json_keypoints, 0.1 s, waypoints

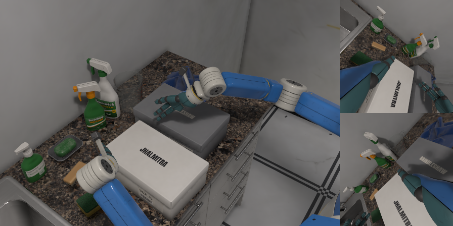R 702 40 1143, 30 88 -36, 53 -47 -71, 28, tips 55 104 74, 26 141 101, 4 153 102. L 693 191 1150, -8 -97 -21, -67 -10 73, 27, tips 56 -104 74, 26 -140 102, 4 -153 102. Base. Camera 166 702 1972, 43 -59 -69, -81 -59 0
{"right": {"points": [666.1, -66.1, 1186.1, 689.4, 51.3, 1160.4, 715.1, 28.8, 1126.2], "thumb": [55.2, 103.5, 74.3], "index": [26.2, 140.5, 100.7], "middle": [3.8, 153.0, 102.2]}, "left": {"points": [702.8, 307.8, 1175.2, 677.1, 188.5, 1167.6, 708.9, 193.2, 1132.9], "thumb": [55.9, -104.0, 74.2], "index": [26.2, -139.7, 101.6], "middle": [3.9, -152.9, 101.6]}, "base": [0.0, 0.0, 0.000]}

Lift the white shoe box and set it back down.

{"right": {"points": [651.9, -64.3, 1146.3, 675.2, 53.1, 1120.6, 700.8, 30.6, 1086.5], "thumb": [55.2, 103.5, 74.2], "index": [26.9, 143.2, 97.2], "middle": [3.9, 153.0, 102.4]}, "left": {"points": [690.6, 309.3, 1132.9, 665.0, 190.0, 1125.3, 696.6, 194.7, 1090.7], "thumb": [57.1, -103.9, 74.3], "index": [26.9, -142.3, 98.1], "middle": [3.9, -152.9, 101.5]}, "base": [-0.6, 0.0, 0.000]}
